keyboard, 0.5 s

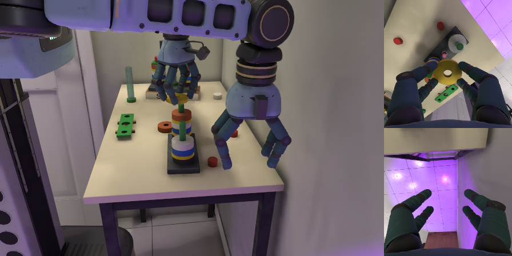R 96 270 445, 0 100 1, 100 0 6, 59, tips 19 -37 131, 19 37 131, -19 37 131, -19 -38 131. L -37 249 695, -1 100 1, -67 0 -75, 36, tips 19 26 131, 19 -26 131, -19 -28 131, -19 26 131. Base. Camera 424, 0 44 90, 100 0 0

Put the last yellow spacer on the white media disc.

R> f1 L> d8 f25 s31 x15
